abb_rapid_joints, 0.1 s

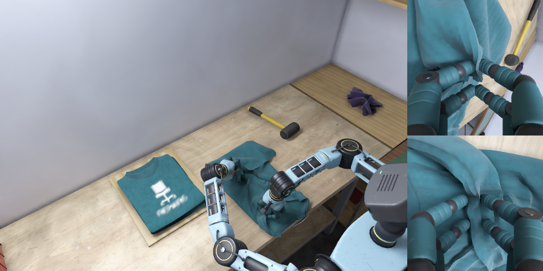R joints 85 12 -89 99 -103 88 -107, 421 42 906, 13 3 -99, 96 24 13, 16, tips 18 -17 131, 19 15 130, -19 16 130, -19 -15 131. L joints 66 24 -54 62 -85 64 -36, 650 41 962, 25 -74 -62, 40 -50 76, 0, tips 19 9 129, 19 -5 128, -19 -5 127, -19 5 127. Torso joints 662. Base. Camera -28 610 2049, 61 -37 -71, -56 -83 -5
T_ROB_R: MoveAbsJ [84.8,12.3,-89.2,99.0,-102.6,88.3,-107.0], vmax, fine, tool0;
T_ROB_R: g_MoveTo 15.9;
T_ROB_R: Set_thumb [18.3,-16.7,130.9];
T_ROB_R: Set_index [18.6,15.4,130.4];
T_ROB_R: Set_middle [-18.6,15.7,130.3];
T_ROB_R: Set_ring [-18.6,-15.0,130.6];
T_ROB_L: MoveAbsJ [66.1,23.5,-53.8,61.8,-85.2,63.6,-36.1], vmax, fine, tool0;
T_ROB_L: g_MoveTo 0.0;
T_ROB_L: Set_thumb [19.1,9.4,129.0];
T_ROB_L: Set_index [18.6,-5.4,127.7];
T_ROB_L: Set_middle [-18.6,-4.7,127.5];
T_ROB_L: Set_ring [-18.6,5.2,127.3];
Set_torso [661.9];
Set_base [0.0,0.0,0.0];

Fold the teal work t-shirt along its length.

T_ROB_R: MoveAbsJ [84.8,12.4,-89.2,99.2,-102.7,88.3,-106.9], vmax, fine, tool0;
T_ROB_R: g_MoveTo 0.0;
T_ROB_R: Set_thumb [18.3,-6.7,126.9];
T_ROB_R: Set_index [18.6,1.4,125.4];
T_ROB_R: Set_middle [-18.6,1.7,125.3];
T_ROB_R: Set_ring [-18.6,-1.0,124.6];
T_ROB_L: Set_thumb [18.7,-9.1,118.7];
T_ROB_L: Set_index [18.6,20.2,111.3];
T_ROB_L: Set_middle [-18.6,19.0,112.1];
T_ROB_L: Set_ring [-18.6,-18.6,112.0];
